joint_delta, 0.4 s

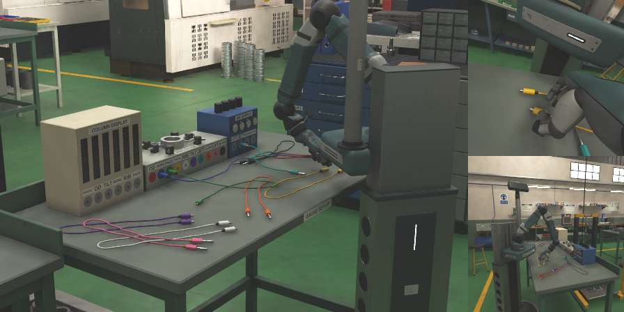R joints -41 37 125 60 -145, 257 131 25, 10 -38 -92, -97 -24 0, 14, tips 18 26 106, 17 68 108, 7 44 74. Torso joints 665. Base. Camera -1985 1042 767, 93 -24 -28, -26 -97 0

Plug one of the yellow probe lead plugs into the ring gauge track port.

R500529492479500499t500501500i500500500m500500500 B500500500
